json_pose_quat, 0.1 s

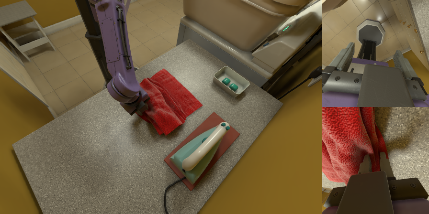R 286 -691 26, 18 17 -97, -68 -69 -25, 24. L 357 -27 310, 0 0 -100, 0 -100 0, 94. Camera 351 -990 586, 2 49 -87, 100 5 5
{"right": {"position": [0.286, -0.691, 0.026], "rotation": [0.116, -0.917, 0.378, -0.052], "gripper": 0.024}, "left": {"position": [0.357, -0.027, 0.310], "rotation": [0.001, 1.000, 0.000, 0.000], "gripper": 0.094}}

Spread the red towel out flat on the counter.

{"right": {"position": [0.255, -0.712, 0.036], "rotation": [0.044, -0.923, 0.383, -0.020], "gripper": 0.019}, "left": {"position": [0.358, -0.029, 0.310], "rotation": [0.000, 1.000, 0.000, 0.000]}}
